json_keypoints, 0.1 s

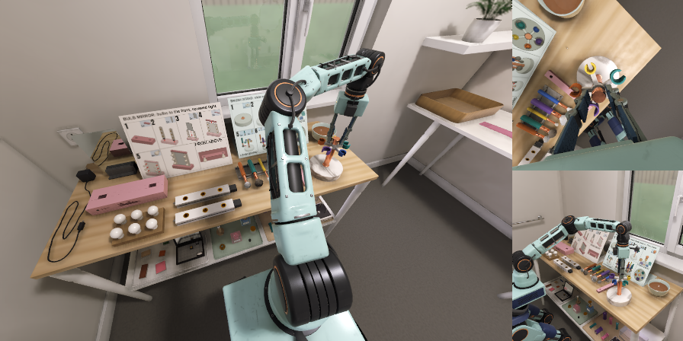R 454 -397 191, 0 -1 -100, -59 -81 1, 38. Base. Head -18 47. Camera -4 110 622, 65 -21 -73, -31 -95 0
{"arm": {"points": [454.6, -396.2, 310.8, 471.6, -373.7, 190.7, 437.3, -420.2, 191.0]}, "base": [0.0, 0.0, 0.000], "head": [-0.318, 0.814]}

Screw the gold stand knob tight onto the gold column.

{"arm": {"points": [454.0, -396.7, 310.7, 471.1, -374.1, 190.6, 436.9, -420.6, 190.9]}, "base": [-0.1, 0.0, 0.000], "head": [-0.316, 0.815]}
